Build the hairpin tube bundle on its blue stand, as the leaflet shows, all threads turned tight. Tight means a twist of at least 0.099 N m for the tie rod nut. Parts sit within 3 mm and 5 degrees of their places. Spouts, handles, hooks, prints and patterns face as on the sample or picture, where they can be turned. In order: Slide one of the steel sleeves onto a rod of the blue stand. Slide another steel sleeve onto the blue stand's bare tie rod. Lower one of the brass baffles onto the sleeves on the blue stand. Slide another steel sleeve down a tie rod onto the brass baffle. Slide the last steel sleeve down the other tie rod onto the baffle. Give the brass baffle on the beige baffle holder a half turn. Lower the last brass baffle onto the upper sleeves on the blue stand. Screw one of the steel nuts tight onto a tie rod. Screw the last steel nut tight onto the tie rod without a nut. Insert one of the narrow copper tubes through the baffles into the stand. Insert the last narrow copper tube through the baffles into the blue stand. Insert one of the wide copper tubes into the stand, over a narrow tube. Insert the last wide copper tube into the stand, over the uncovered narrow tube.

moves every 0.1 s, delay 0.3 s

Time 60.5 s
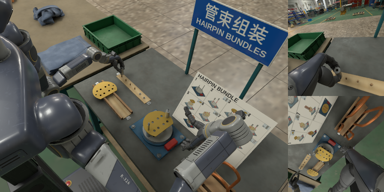C549 R538659354439530573514595472096t515464606i521630607m504631608r488631604l470624585e508632273 L463709490540591488470501405015t515469624i524438625m506439625r490460559l479461554e377679420

L514485453501505501500r499499499l500499499e502502488
L514485453500504501500e501502491
L514485453500504500500e502501494
L514486453500505500500r500498499
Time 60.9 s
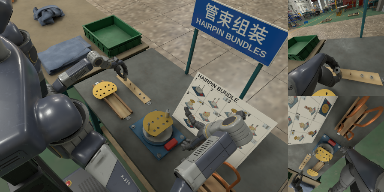C549 R538659354439530573514595472096t515464606i521630607m504631608r488631604l470624585e508632273 L470703469538592487463502407015t515469624i524438625m506439626r490459557l478459552e379682409

L513486454500505501500
L513485453500505501500
L514485453501504500500
L514485454501504500500
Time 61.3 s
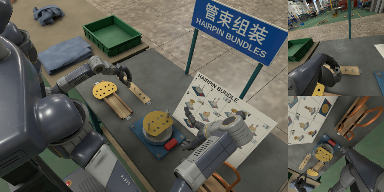C549 R538659354439530573514595472096t515464606i521630607m504631608r488631604l470624585e508632273 L477696448536592485457502410015t515469624i524438625m506439626r490458556l478459551e379682406

L513485454500505501500
L513485454500505501500e527491530
L514485453500505501500e534489527
L514485453500505501500e540487520
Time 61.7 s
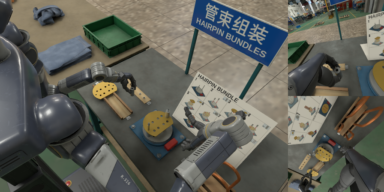C549 R538659354439530573514595472096t515464606i521630607m504631608r488631604l470624585e508632273 L484690428534593484452503412015t515469624i524438625m506439626r490457556l478458551e383682411

L514486453500504500500e543486513
L516489453500504500500
L519493454500503501500
L521497458500502500500
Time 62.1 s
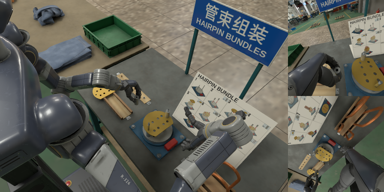C549 R538659354439530573514595472096t515464606i521630607m504631608r488631604l470624585e508632273 L490684407531593482445502416015t515469624i524438625m506439626r490457556l478458551e398677422

L521501464500502500500
L516503474
L509503484e514493495
L503501493
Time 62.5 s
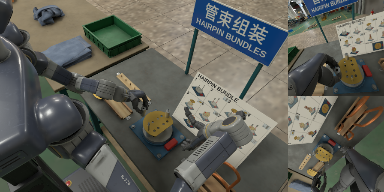C549 R538659354439530573514595472096t515464606i521630607m504631608r488631604l470624585e508632273 L499681387530594481442502418015t515469624i524438625m506439626r490457556l478458551e417671421

L500499498t502487497i499507498m499509496
hold
hold
hold
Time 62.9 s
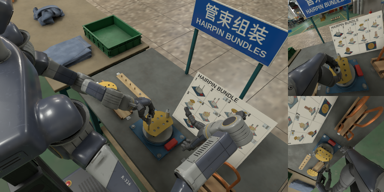C549 R538659354439530573514595472096t515464606i521630607m504631608r488631604l470624585e508632273 L505682379529594481441502419015t515469624i524438625m506439626r490457556l478458551e424668418

L498501501500500497500
L497502502500500495500
L497503502500500496500
L497505501
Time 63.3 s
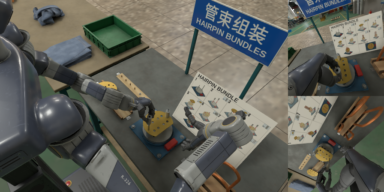C549 R538659354439530573514595472096t515464606i521630607m504631608r488631604l470624585e508632273 L505682379530594481441502419015t515469625i524438625m506440625r490457556l478458551e424668418

L498505500
L499504500
L499502500t501486496
hold
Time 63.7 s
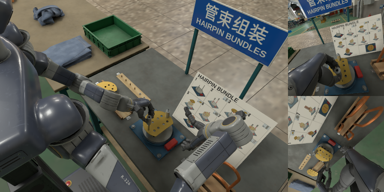C549 R538659354439530573514595472096t515464606i521630607m504631608r488631604l470624585e508632273 L505684379534592481441505419015t515469625i524438625m506440625r490457556l478458551e420670419

hold
hold
L498510501
L498522501
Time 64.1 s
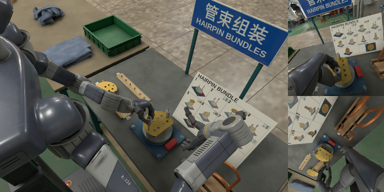C549 R538659354439530573514595472096t515464606i521630607m504631608r488631604l470624585e508632273 L505686379534592481441505419015t515469625i524438625m506440625r490457556l478458551e420670418

L498526501499500499500
L498524501e488506501
L498518501
L498512501
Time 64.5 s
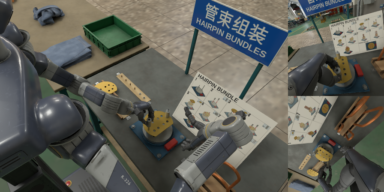C549 R538659354439530573514595472096t515464606i521630607m504631608r488631604l470624585e508632273 L505691379534592481441505419015t515469625i524438625m506440625r490457556l478458551e417672418

L498506500
hold
hold
Lt500493498i499504499m500504498
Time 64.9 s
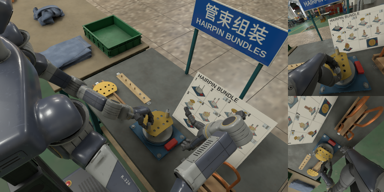C549 R538659354439530573514595472096t515464606i521630607m504631608r488631604l470624585e508632273 L505699379535592480441505419015t515469625i524438625m506441625r490457556l478458551e413674418

Lt500501500i500501500m500501500
L498499501t500502500i500499500m500498500
Lt500502500i500497500m500497500
L498498501t500503500i500496500m500495500
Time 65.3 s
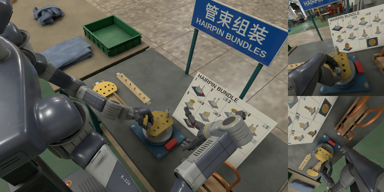C549 R538659354439530573514595472096t515464606i521630607m504631608r488631604l470624585e508632273 L505699379535592480441505419015t516469625i524438626m506441625r490457556l478458551e413674418

L497496501t500507500i500492500m500491501r500501502l500501501
L495488502m500491501r500500504l500501504
L491480504m500494500r500501504l500501503
L489473507t500501500i500499500r500503504l501501505
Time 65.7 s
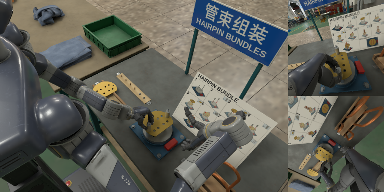C549 R538659354439530573514595472096t515464606i521630607m504631608r488631604l470624585e508632273 L504699380535592480441505419023t516473625i524434626m506437625r490457556l478459551e413674418

L488470507r500502504
L489475505r500501505l501501504e505496506
L492484503l500500502
L496492502
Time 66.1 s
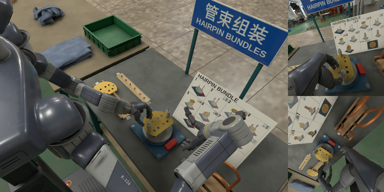C549 R538659354439530573514595472096t515464606i521630607m504631608r488631604l470624585e508632273 L501690382535592480441505419034t515478625i524429626m506429625r490460561l478460556e412674418

Ll500500501
hold
hold
Lt500501500i500498500
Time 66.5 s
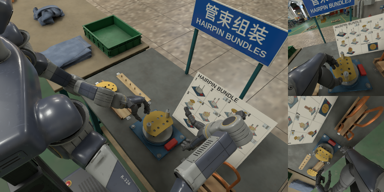C549 R538659354439530573514595472096t515464606i521630607m504631608r488631604l470624585e508632273 L499684383535592480441505419034t515478625i524429626m506429625r490460566l478461559e413673420

Lt499508501i498490502m500508496
Lt499520501i496479501m499520479
Lt500528499i494473498m500526461
Lt500525497i494478497m501515461
Li495487497
Lt500507498m500502491
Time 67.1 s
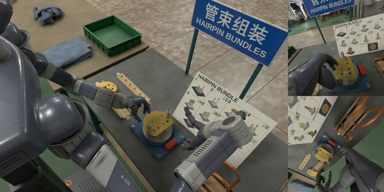C549 R538659354439530573514595472096t515464606i521630607m504631608r488631604l470624585e508632273 L499684383535592480441505419044t515487626i522417628m505440617r490460566l478461560e414673420

Lm500501494
hold
L496500504500502500500t500487502i500508502
L491503510501506500500t500483502i500511502
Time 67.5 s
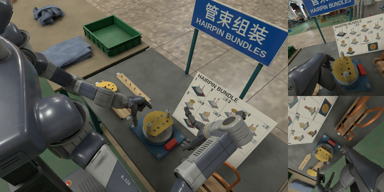C549 R538659354439530573514595472096t515464606i521630607m504631608r488631604l470624585e508632273 L499684383535592480441505419071t515511623i515394624m506456579r490460566l478461560e413673420

L485505517503511500500t500485501i500512501
L480507522504515501500t500490500i500511500
L478508525504516501500t500490500i500511500
L477509526504517500500t500487500i500511500e447514478
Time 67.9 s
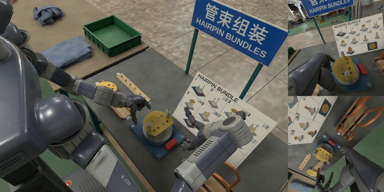C549 R538659354439530573514595472096t515464606i521630607m504631608r488631604l470624585e508632273 L497685385534592479438505422058t515501625i515402626m506456574r490460566l478461560e410674421

L478508525504517500500t500489500i500511500e451514456
L480507523505515501500t500491500i500511500e465511435
L482507522505514501500t500501500i500502500e482504425
L481508524505515500500t501491498i501510498m500500499r500500499l501500499e495498434
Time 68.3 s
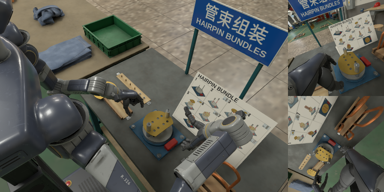C549 R538659354439530573514595472096t515464606i521630607m504631608r488631604l470624585e508632273 L488688395527593477421508439036t515487625i515417626m506456574r490460566l478461560e388680417

L479507527505517499500t500497500i500505500m501500500r500500501l501500500e501497461
L476510527505518501500t500492498i500509498m500500499r500500499l500500499e502498488
L477509528506517501500t501481495i502519495m500500497r500500497l500500498e503500503
L477509527505517501500t500496499i500504499m499500500r500499500l500501500
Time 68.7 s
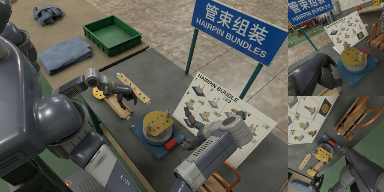C549 R538659354439530573514595472096t515464606i521630607m504631608r488631604l470624585e508632273 L480691405522595478410511459024t515480625i516426625m506456574r490460566l479461560e379683387

R498499500 L477509525505518501500t500507502i499492502m500500502r500500502l500500501
L478509525505518500500t499512503m500500502r500500502
L478509525505517501500m500500501
L478509525505517501500
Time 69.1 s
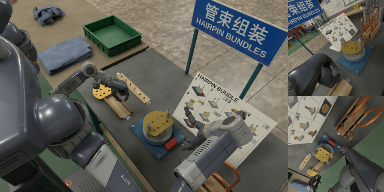C549 R538659354439530573514595472096t515464606i521630607m504631608r488631604l470624585e508632273 L471696417516597480402513485001t516465621i517442622m506456572r490460564l479461558e380682385

L478509526504517501500
L478510526504517501500
L478511526505517500500
L478512525505517500500
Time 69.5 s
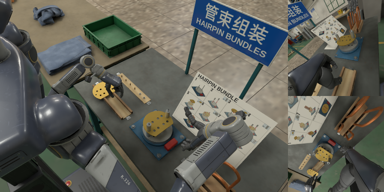C549 R538659354439530573514595472096t515464606i521630607m504631608r488631604l470624585e508632273 L461700428510598484401512512018t515476624i515430625m506456574r490460566l478461559e380683394

L478513524505517501500
L477515524504517501500e492495528
L477516525504517501500
L478517526505517501500
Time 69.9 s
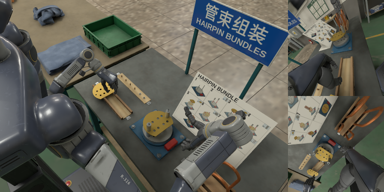C549 R538659354439530573514595472096t515464606i521630607m504631608r488631604l470624585e508632273 L452705439506599489408510538019t515477624i515430625m506456574r490460566l478461559e379683405

L479518524505517500500
L479518522504516501500
L482516520504514501500
L487511515503510500500
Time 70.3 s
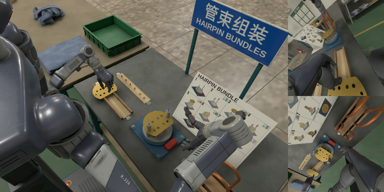C549 R538659354439530573514595472096t515464606i521630607m504631608r488631604l470624585e508632273 L442712451502600494421505561019t515477624i515430625m506456574r490460566l478461559e375680416

L491507509502506500500
L495503504501503500500
hold
hold
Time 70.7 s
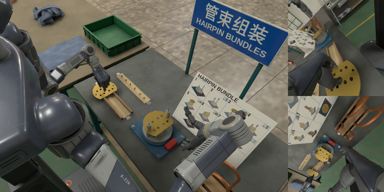C549 R538659354439530573514595472096t515464606i521630607m504631608r488631604l470624585e508632273 L435719460501600499435501576019t515477624i515430625m506456574r490460566l478461559e374677424

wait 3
L500500499
hold
L499500500
hold
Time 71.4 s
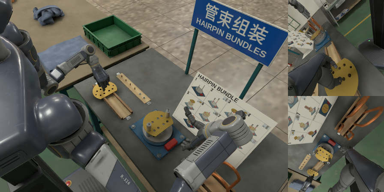C549 R538659354439530573514595472096t515464606i521630607m504631608r488631604l470624585e508632273 L434720461501600500437500578019t515477624i515430625m506456574r490460566l478461559e374677425

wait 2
Le505501497
Le511503494
Le513504493
Le513504493
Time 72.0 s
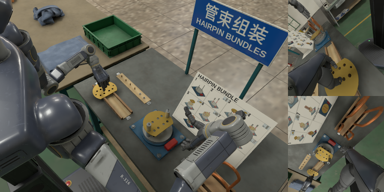C549 R538659354439530573514595472096t515464606i521630607m504631608r488631604l470624585e508632273 L434720461501600500437500578019t515477624i515430625m506456574r490460566l478461559e374677425

Le512503494
Le512503494
L499503499
L499509499
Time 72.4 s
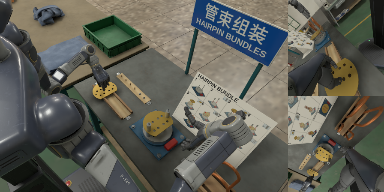C549 R538659354439530573514595472096t515464606i521630607m504631608r488631604l470624585e508632273 L434720461501600500437500578019t515477624i515430625m506456574r490460566l478461559e379679422

L498514499
L498514499
L499510500501499501500
L503504504501496501500
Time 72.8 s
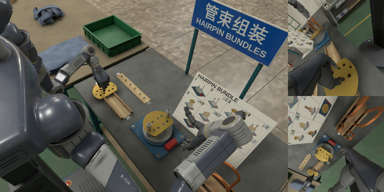C549 R538659354439530573514595472096t515464606i521630607m504631608r488631604l470624585e508632273 L434722460501600500437500578019t515477624i515430625m506456574r490460566l478461559e382680419

L505502506500491500500
L507501507500485499500t499504501i499498501
L506501506500478499500
L504502505500470500500t499505501i498496501
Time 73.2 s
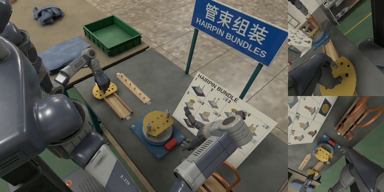C549 R538659354439530573514595472096t515464606i521630607m504631608r488631604l470624585e508632273 L434726460499600501435499576015t516474624i516432625m506456574r490460566l478461559e382680419

L501502503501462500500
L500502502501455500500t503505501i497494501
L499502502500452500500t506506501
L498502501500451499500t509507501i497493500
